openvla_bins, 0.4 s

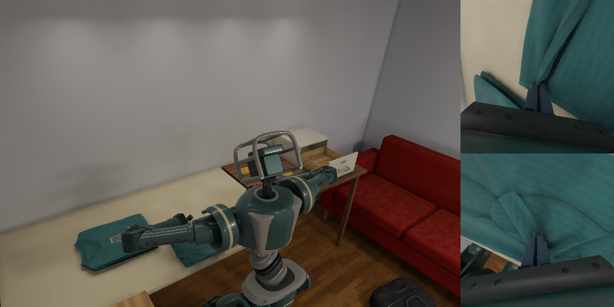R 163 348 1781, -33 90 30, 40 -16 90, 3. L -305 423 1622, -35 52 78, 45 82 -34, 3. Base. Camera 1944, 5 -89 -46

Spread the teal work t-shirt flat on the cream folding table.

129 135 130 128 128 128 0 128 128 127 133 126 132 5 128 128 128
